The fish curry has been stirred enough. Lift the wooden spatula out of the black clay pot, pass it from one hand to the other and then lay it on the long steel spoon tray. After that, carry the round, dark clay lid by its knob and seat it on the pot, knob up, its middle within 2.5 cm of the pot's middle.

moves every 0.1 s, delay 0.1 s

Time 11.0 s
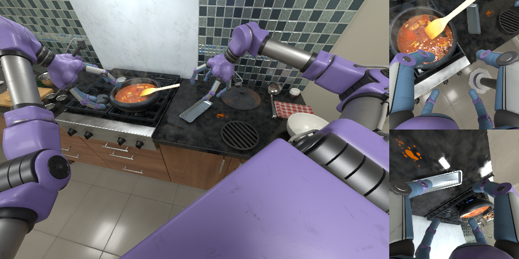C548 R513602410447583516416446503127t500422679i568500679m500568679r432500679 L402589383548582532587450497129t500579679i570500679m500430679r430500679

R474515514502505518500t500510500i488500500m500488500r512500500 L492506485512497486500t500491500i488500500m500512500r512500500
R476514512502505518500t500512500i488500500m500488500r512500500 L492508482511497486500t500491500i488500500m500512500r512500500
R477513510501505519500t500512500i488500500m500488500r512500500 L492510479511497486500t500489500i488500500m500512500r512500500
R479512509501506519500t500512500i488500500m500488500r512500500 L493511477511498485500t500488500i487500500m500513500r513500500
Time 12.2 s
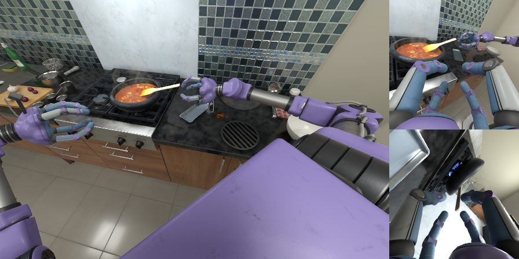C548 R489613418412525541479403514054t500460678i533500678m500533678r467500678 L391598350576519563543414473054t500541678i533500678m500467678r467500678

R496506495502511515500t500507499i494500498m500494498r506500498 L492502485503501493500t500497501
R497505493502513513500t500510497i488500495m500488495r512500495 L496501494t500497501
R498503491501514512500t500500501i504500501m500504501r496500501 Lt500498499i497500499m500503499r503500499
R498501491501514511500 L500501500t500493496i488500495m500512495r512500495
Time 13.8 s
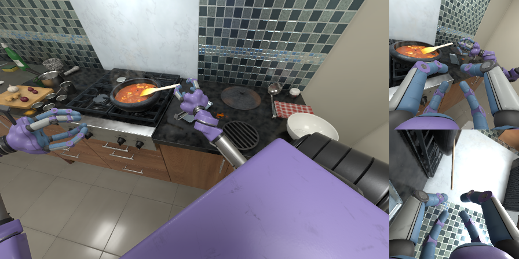C548 R491604415471501596537408512050t500465679i534500679m500534679r466500679 L389599346577512562538412471050t500535679i534500679m500466679r466500679

R489504515493510504500
R484506513495506502500
R487505509
R493502504499501501500
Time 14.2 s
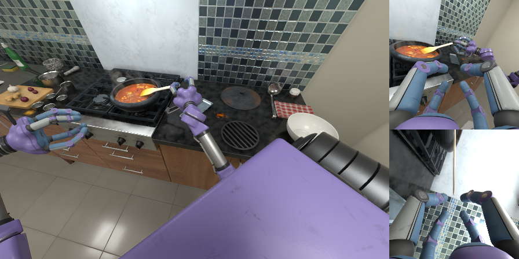C549 R486606420480508598542411515050t500465679i534500679m500534679r466500679 L389599346577512562538412471050t500535679i534500679m500466679r466500679

hold
hold
R499501501
R491503506
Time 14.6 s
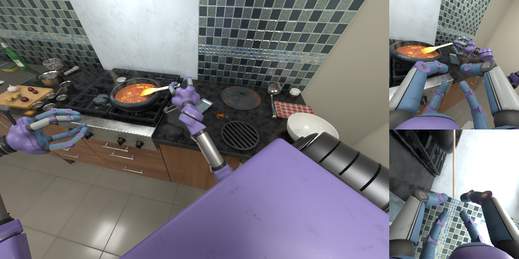C549 R485606420481508598543411516050t500465679i534500679m500534679r466500679 L389599346577512562538412471050t500535679i534500679m500466679r466500679

R481506511
R475508514
R476508514
R481507511
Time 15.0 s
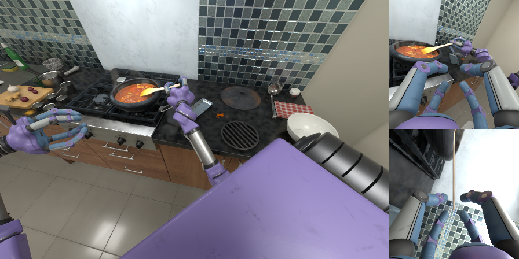C549 R476609426481508598543411515050t500465679i534500679m500534679r466500679 L389599346577512562538412471050t500535679i534500679m500466679r466500679

R486505508
R492503504
hold
hold
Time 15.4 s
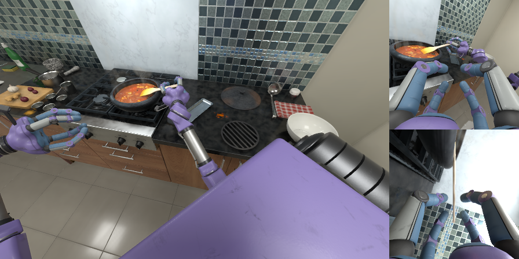C549 R472610428481508598543411515050t500465679i534500679m500534679r466500679 L389599346577512562538412471050t500535679i534500679m500466679r466500679

hold
Rt500506500i495500500m500495500r505500500
hold
Rt500506500i495500500m500495500r505500500
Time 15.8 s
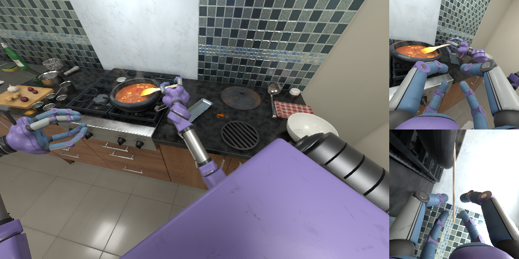C549 R472610428481508598543411516042t500470679i531500679m500531679r469500679 L389599346577512562538412471050t500535679i534500679m500466679r466500679

Rt500506500i495500500m500495500r505500500
Rt500506500i495500500m500495500r505500500
Rt500506500i495500500m500495500r505500500
Rt500506500i495500500m500495500r505500500
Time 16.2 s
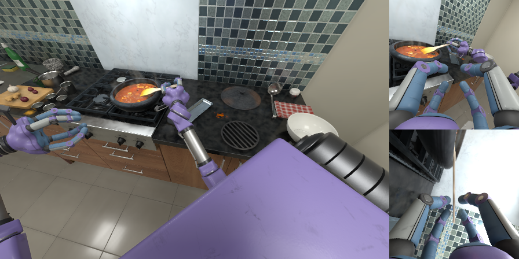C549 R472610428481508598543411516030t500477679i526500679m500526679r474500679 L389599346577512562538412471050t500535679i534500679m500466679r466500679

Rt500506500i495500500m500495500r505500500
Rt500506500i495500500m500495500r506500500
Rt500506500i494500500m500494500r506500500
Rt500506500i494500500m500494500r506500500
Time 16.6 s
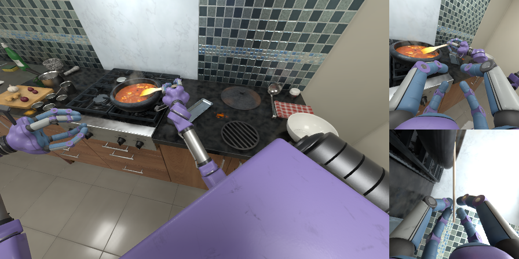C549 R472610428481508598543411516017t500484679i520500679m500520679r480500679 L389599346577512562538412471050t500535679i534500679m500466679r466500679

Rt500506499i494500499m500494499r506500499
Rt500501499i499500499m500496499r506500499
Rm500499499r506500500
Rt500506498i493499497m500494497r504500498
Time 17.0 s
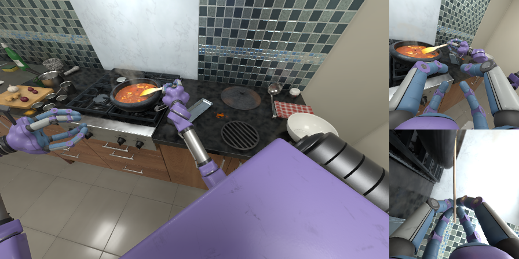C549 R472610428481508598543411516012t500486680i518500679m500517680r486500680 L389599346577512562538412471050t500535679i534500679m500466679r466500679

Rt500514493i482500491m499483491r514500491
Rt500520488i472500483m499473483r523500483
Rt500521486i471499481m499470480r526500481
Ri473497482
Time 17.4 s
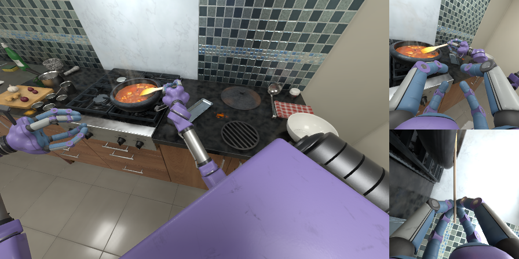C549 R472610428481508598543411516006t500489678i514502678m501515678r489500677 L389599346577512562538412471050t500535679i534500679m500466679r466500679

Rm498472481
Rr524501483
hold
hold
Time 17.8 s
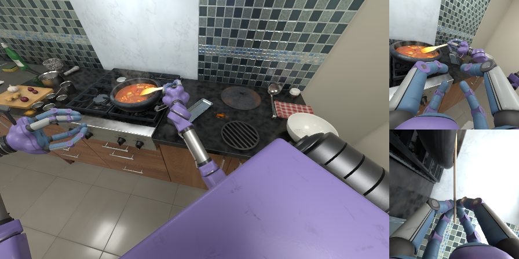C549 R472610428481508598543411516006t500489678i514502678m502515678r489500677 L389599346577512562538412471050t500535679i534500679m500466679r466500679

R499495500502499499500
R498490499504498496500i473495482m497473481
R496484499506498494500
R494480498508497492500
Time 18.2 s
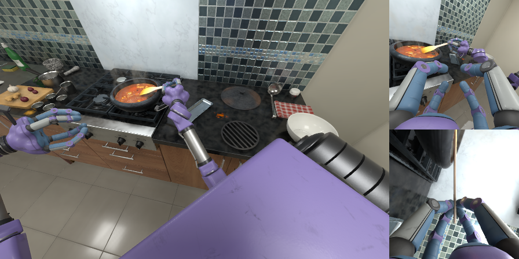C549 R471606428479504598538408512006t500489678i514502678m501514678r489500677 L389599346577512562538412471050t500535679i534500679m500466679r466500679

R492475497510496490500
R492473497512496488500
R490474496513496487500
R489476494513495487500
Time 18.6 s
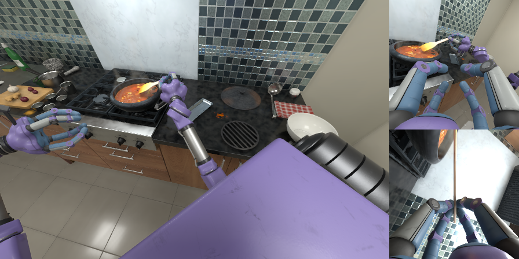C549 R467595426473492596521402498006t500489678i514502678m501514678r489500677 L389599346577512562538412471050t500535679i534500679m500466679r466500679

R488479493513495488500i473494482m496473482
R488482493513495488500
R487485492513495487500
R487486491513494487500
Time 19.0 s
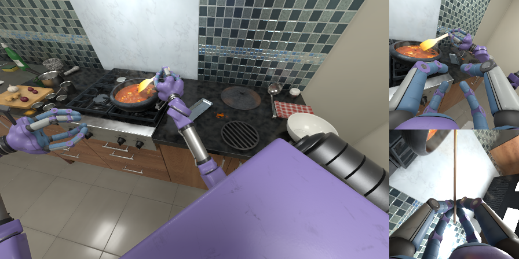C549 R461587423464481591504402481006t500489678i514502678m501514678r489500677 L389599346577512562538412471050t500535679i534500679m500466679r466500679

R486488490513494487500
R486490489513495487500
R486491489513495487500t501520487i473493482m495473482r524502483
R487491489513495488500
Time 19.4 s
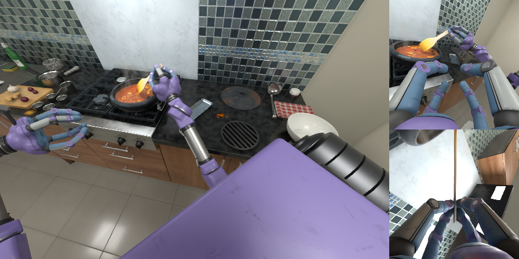C548 R455582418453472584487408463006t500489678i514502678m501514678r489500677 L389599346577512562538412471050t500535679i534500679m500466679r466500679

R487493490512495489500
R487495489511496489500
R488495489511496489500
R489496489511496489500t501520487i473492482r524503483
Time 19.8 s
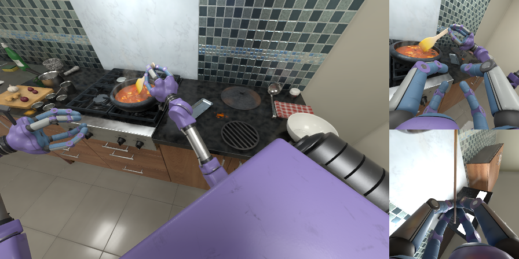C549 R449579413444468576476418447006t500489678i514502678m501514678r489500677 L389599346577512562538412471050t500535679i534500679m500466679r466500679

R488497489511496489500
R487498488511495489500
R486498486512495488500
R485499485513495487500
